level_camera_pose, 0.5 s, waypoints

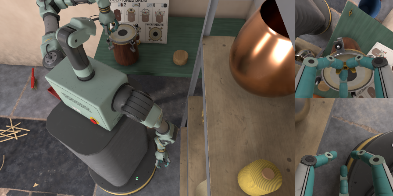R 41 1506 372, 3 91 -42, -95 15 27, 36, tips 0 -26 146, 22 13 147, -22 13 147. L -258 819 979, 0 100 0, -80 0 60, 10, tips 0 15 131, 9 -5 129, -11 -7 132. Base. Camera 1839, -4 85 53, 100 4 0
R510876343503591458405515527036t500500500i500500500m500500500 L436705495500600500420500560010t500500500i500500500m500500500 B500500500

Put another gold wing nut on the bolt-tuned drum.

Rt500500501 L465705484500600500400500498000t500495496i495502497m510508492 B501500500
